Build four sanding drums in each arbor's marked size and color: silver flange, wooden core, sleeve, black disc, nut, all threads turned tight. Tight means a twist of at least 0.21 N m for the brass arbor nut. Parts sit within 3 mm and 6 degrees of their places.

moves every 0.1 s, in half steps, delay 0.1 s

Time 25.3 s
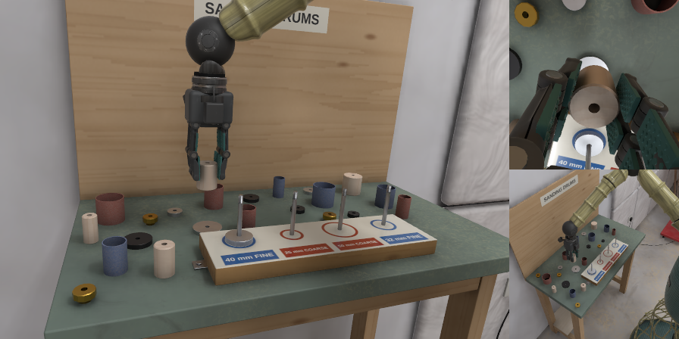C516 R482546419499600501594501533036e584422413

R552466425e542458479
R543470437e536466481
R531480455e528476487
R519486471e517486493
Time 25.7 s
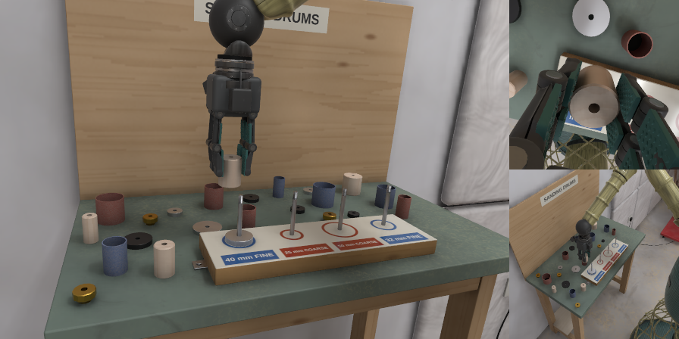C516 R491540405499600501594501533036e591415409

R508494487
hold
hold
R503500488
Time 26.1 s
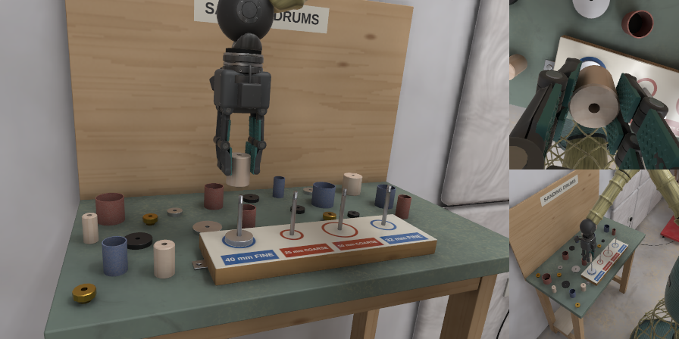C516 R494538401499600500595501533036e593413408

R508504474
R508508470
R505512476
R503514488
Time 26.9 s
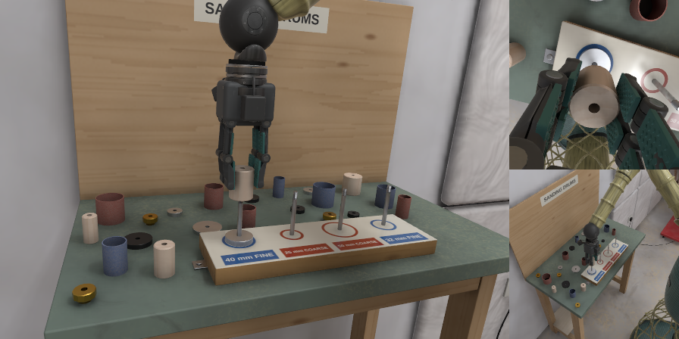C516 R496543395499600500595501533036e590413408

R499560498e467524512
R499558498e468522511
R500548500e473520507
R500532500e482514506
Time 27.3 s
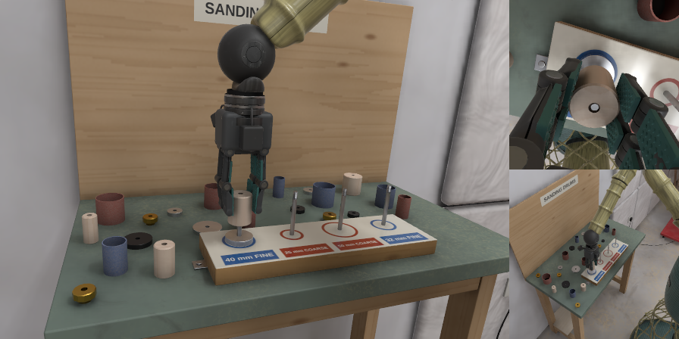C516 R496556395500600500595500533035e583418410

R499518498e490508503
R499508498e496504501
hold
hold
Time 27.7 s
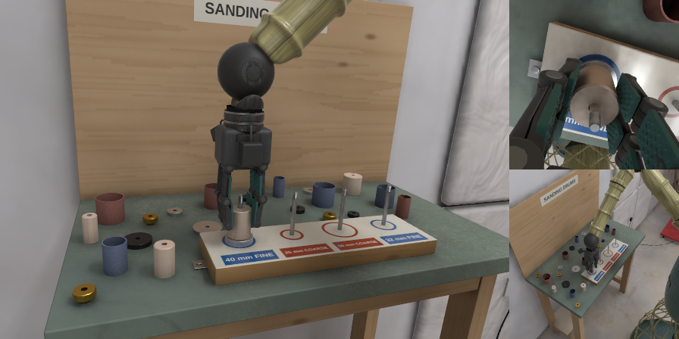C516 R496560395499600500595501533035e581419411

hold
R500502500500500500516
hold
hold
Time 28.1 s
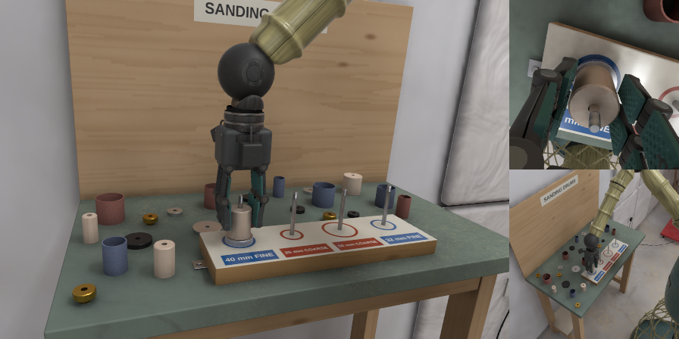C516 R496560395499600500595500533052e581420411

hold
hold
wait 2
R500482500
R500462500
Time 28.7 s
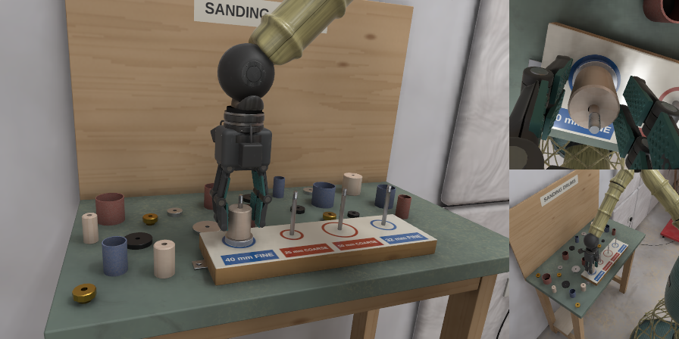C516 R496560395499600500595500533052e582419410

R508434504e544474493
R519420513500500500507e566472492
R543434535e586482499
R566462553e599498507
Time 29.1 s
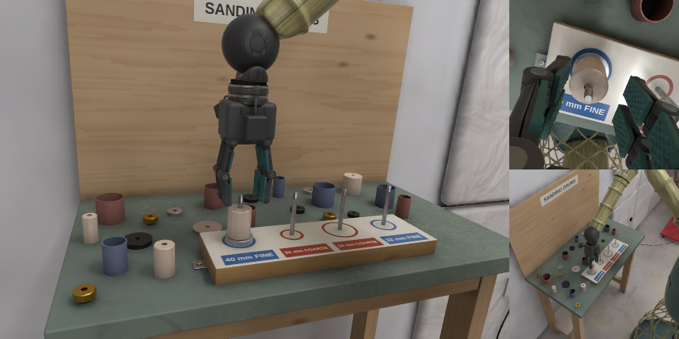C516 R497547397499600500595501533055e590414409

R580490565e598512512
R583508566e592520514
R583514566e588526512
R583516566e589528509
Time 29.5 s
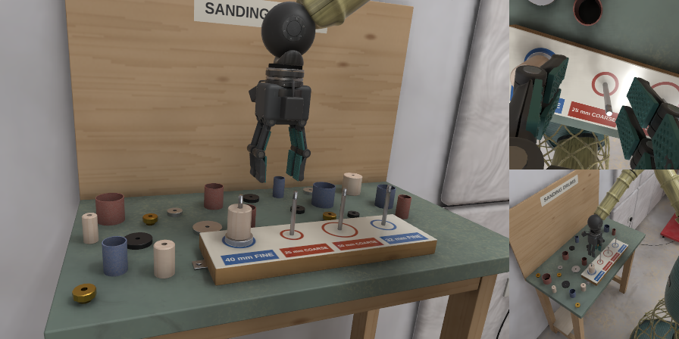C516 R516544412499600500595501533059e617418412

R583516566e585528505
R583516566e584530503
R581514567e584532500
R581514567e582534497
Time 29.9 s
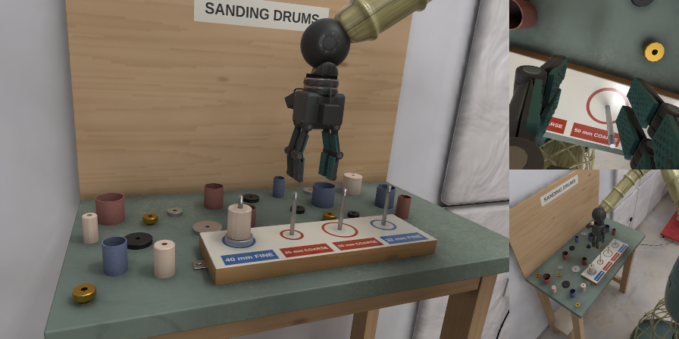C516 R534547426499600500595501533059e636425413

R582514569e580534494
R583514566e576534492
R582514564e572536490
R581514567e571538488
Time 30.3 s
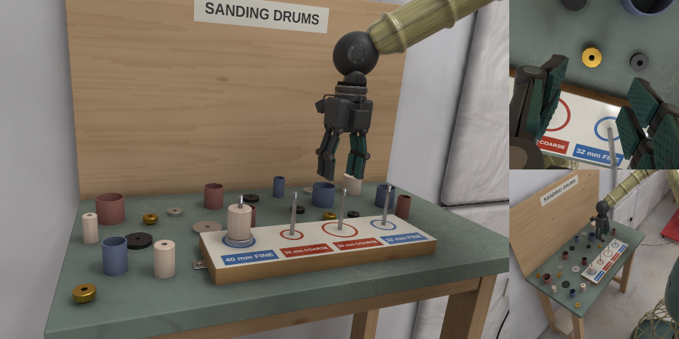C516 R552550441499600500595501533059e654433411

R581514567e565538487
R582514569e562538487
R582514569e559540486
R580514565e552538487
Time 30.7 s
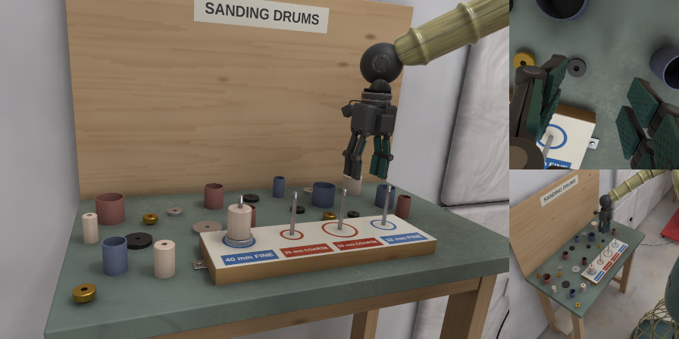C516 R570554455499600500594501533059e669443408

R570518558e539530489
R556520546e525526494
R534522530
R517520513
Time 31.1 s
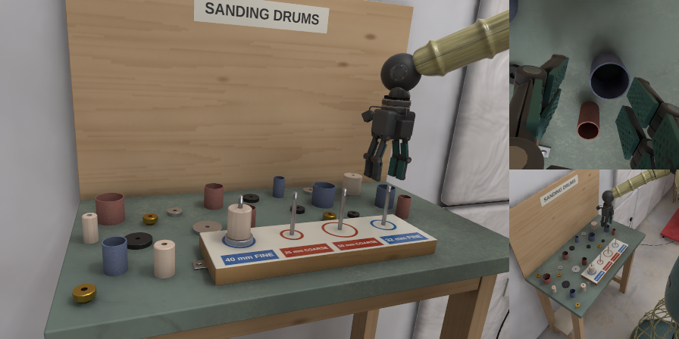C516 R584558467499600500595501533059e675449407

R504512502
R499502498
hold
hold
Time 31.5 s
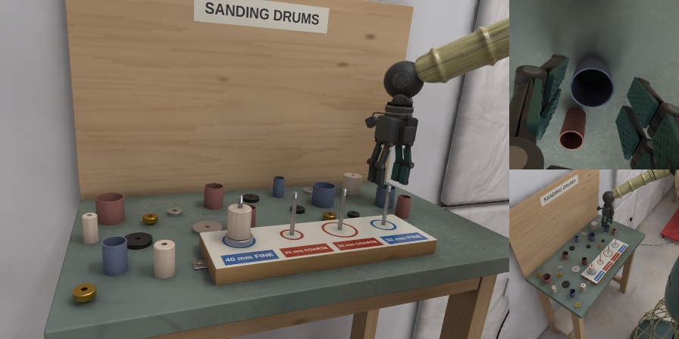C516 R585560468499600500595501533059e675450407

hold
hold
Re490484500
Re470452500
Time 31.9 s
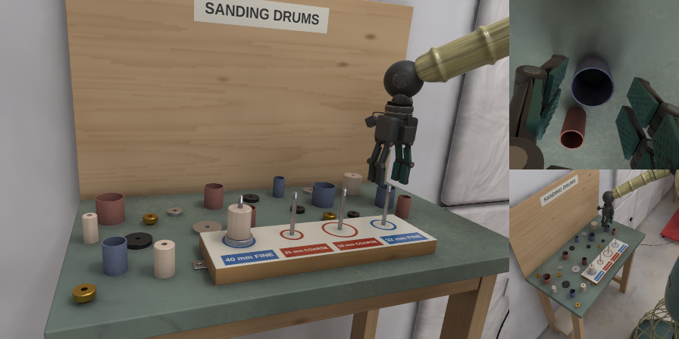C516 R585560468499600500595501532059e674448407

Re450428499
Re442424498
Re439430498
Re439436498
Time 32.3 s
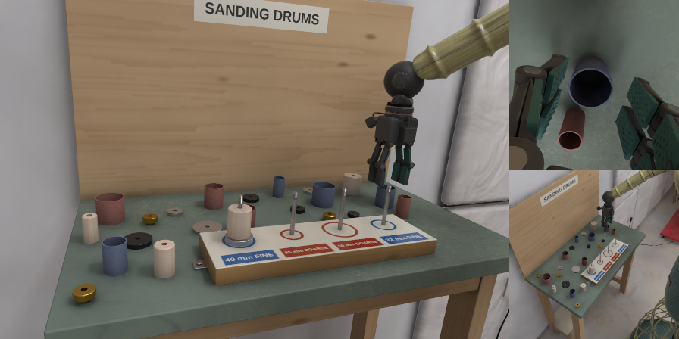C516 R585560468499600500595500533059e662433407

Re436440497
Re435446496
Re435450496
R503502500e435454496
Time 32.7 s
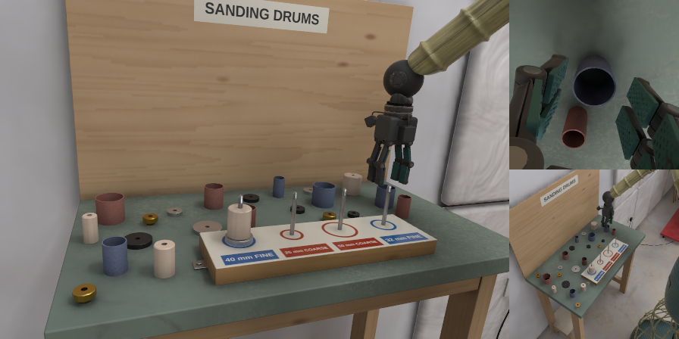C516 R585560468500600501595500533059e648421406

Re432458495
Re434462494
Re434466494
Re435470493
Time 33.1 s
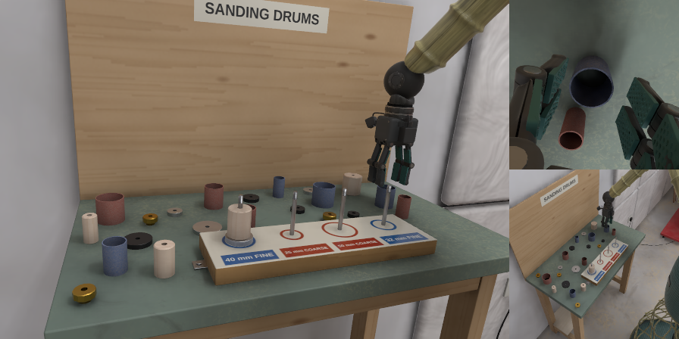C516 R585560468499600500594500533059e633412405

Re438474493
R502500499e439478495
Re441480494
Re441484494
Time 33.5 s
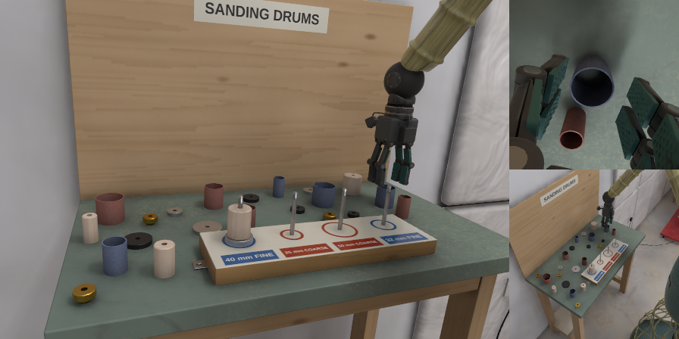C516 R585560468499600500594500533059e620407403

Re444486494
Re445488493
Re446490495
Re458494496
